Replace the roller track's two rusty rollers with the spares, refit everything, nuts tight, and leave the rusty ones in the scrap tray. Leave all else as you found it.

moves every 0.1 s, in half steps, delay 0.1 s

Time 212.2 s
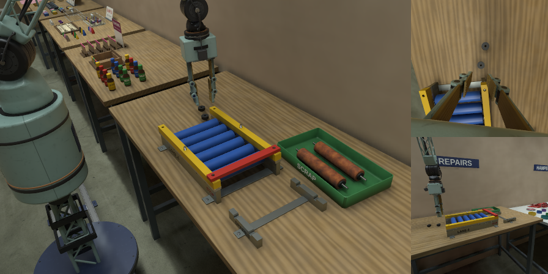C532 R483648562500600499595500531048e436456552

R495546515504480501500
R501530504
R500512500
R500502500502500500500
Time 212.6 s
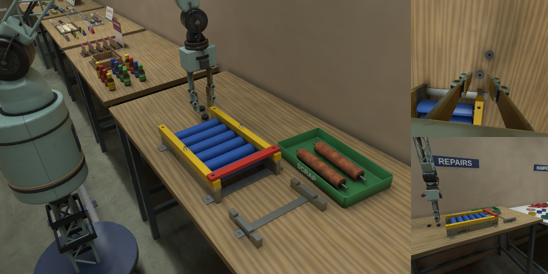C532 R482658567500600499589501546048e442463557

R500500500
hold
hold
hold
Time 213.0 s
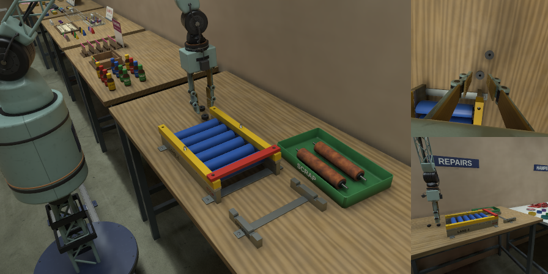C532 R482658567500600500589500546048e443463557

R502516500
R502532500
R502538500
R500532500
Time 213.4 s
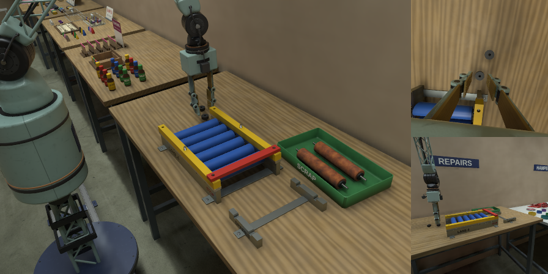C532 R482662567500600500589500546048e445465557

R500524500
R500518500
R498508500
R500502500
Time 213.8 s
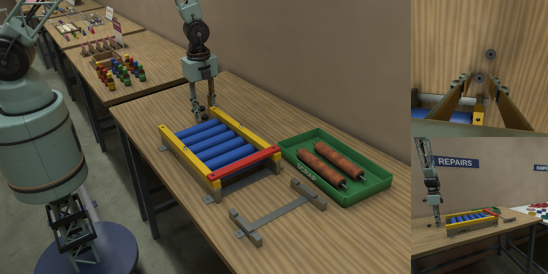C532 R482667567499600500589501546048e449470558

hold
R500500500500500500460
R500500500500500500460
R500500500500500500460
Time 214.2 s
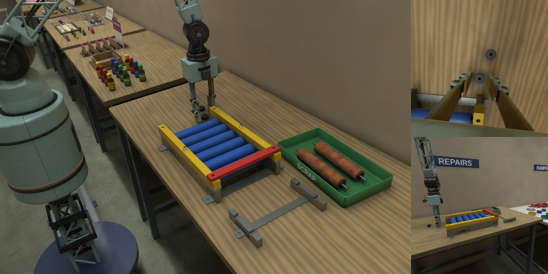C532 R482668567500600500589500546045e449470558

R500500500500500500461
hold
hold
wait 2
R500492500
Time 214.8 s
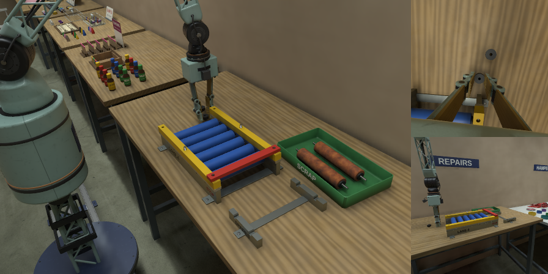C532 R482668567500600500589500546030e449470558

R500478500
R499448494500494500500
R497422483500488500500
R492410462500484500500
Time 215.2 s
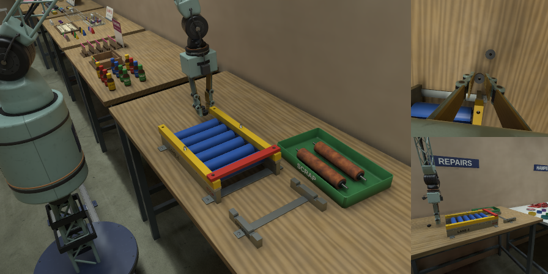C532 R482660566500600500587500549030e445466557

R490416443500484502500
R488430427500486502500
R489442415500486502500
R484456404498486502500
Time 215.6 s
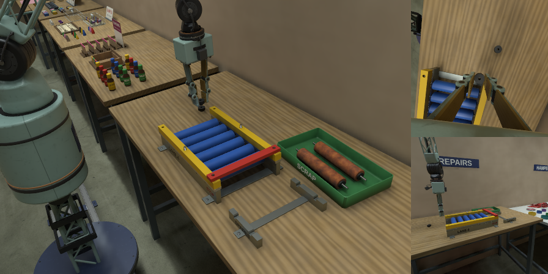C532 R480642553501600501581498559030e432452546

R483468398497484504500
R484478396495484503500
R484486394496486501500
R482492393496486501500
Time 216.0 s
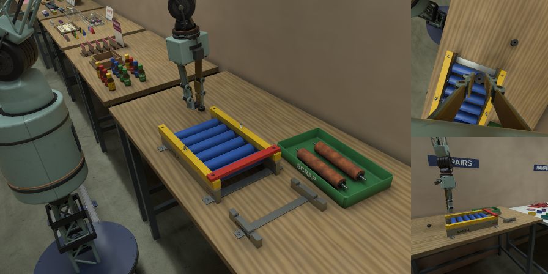C532 R476636531500600502574499568030e425445531

R480498393496486501500
R482504393496484501500
R482508393496484501500
R482514393496486501500
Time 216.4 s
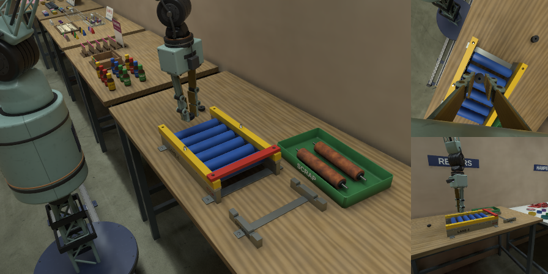C532 R472635508500600502565498576030e423444516

R483518398496486501500
R487522414496486501500
R489526433496486501500
R493524456
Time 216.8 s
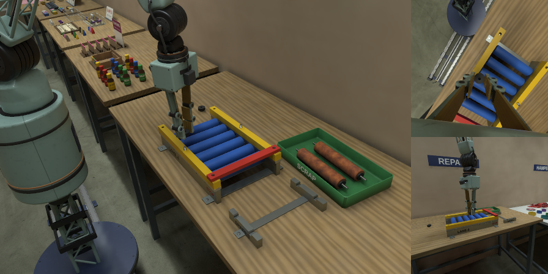C532 R469639488500600502557498582030e423446501

R496518477
R497510491496498499500
hold
hold
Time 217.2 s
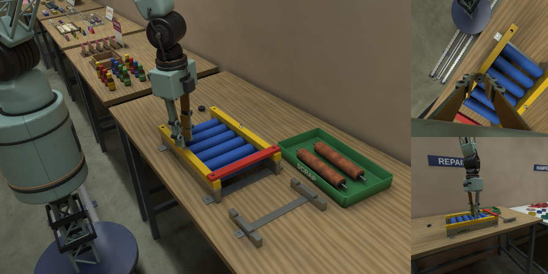C532 R468642483500600500554500584030e425448497

hold
R500504500
R500508502
R502518500
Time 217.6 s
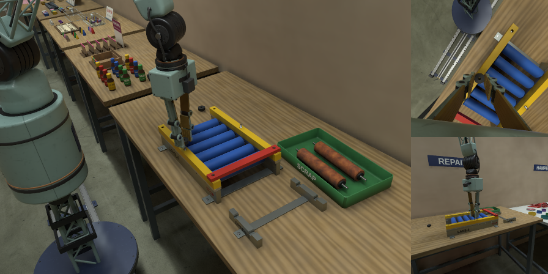C532 R468642484500600500554500584030e425449497

R502526500
R500520500
hold
hold
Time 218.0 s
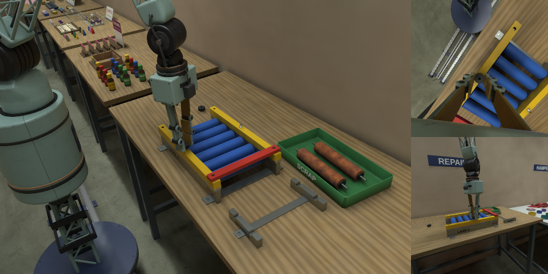C532 R468646483500600500554500584030e428451496

R500502502500534500500
R500502502500568500500
R500502502500580500500
R500502502502582500500
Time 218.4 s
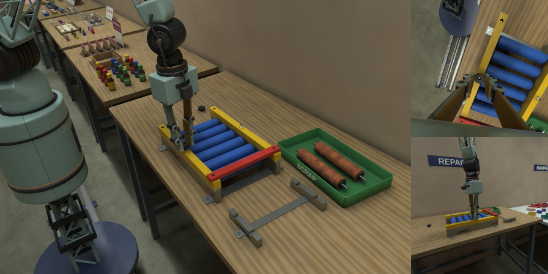C532 R468646483500600500578500562030e428451496

R500502502502580500500
R500502502502580500500
R500502502500580500500
R500502502500580500500
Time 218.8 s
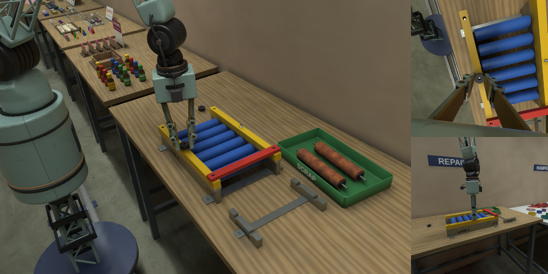C532 R468646483500600500600500506030e428451496

R500502502502580500500
R500502502502580500500
R500502502500580500500
R500502502500582500500
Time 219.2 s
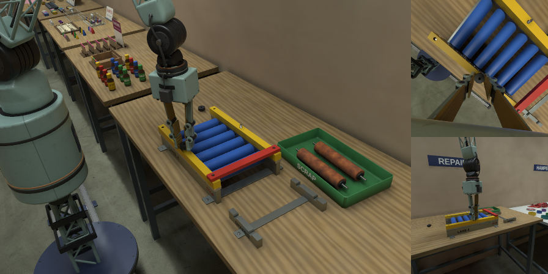C532 R468646483500600500586500448030e428451496

R500502502502582500500
R500502502502580500500
R500502502500580502500
R500502502502580500500
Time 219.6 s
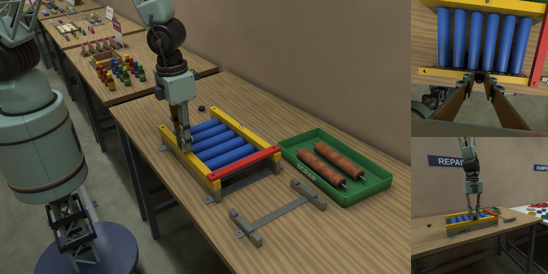C532 R468646483500600499540499408030e428451496

R500502502502580498500
R500502500502580500500
R500502500502580502500
R500502502502580502500
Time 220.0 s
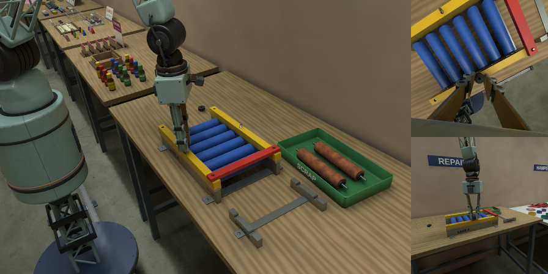C532 R468646483499600500473500404030e429451496

R500502502500580498500
R500502502500580500500
R500502500500580500500
R500502500502580500500
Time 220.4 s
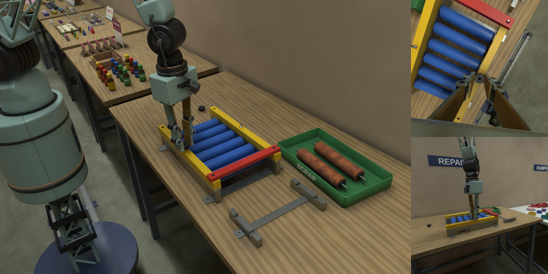C532 R468646484500600500428500431029e429451497

R500502500500580500500
R500502500500578500500
R500502500500578500500
R500502500502580500500
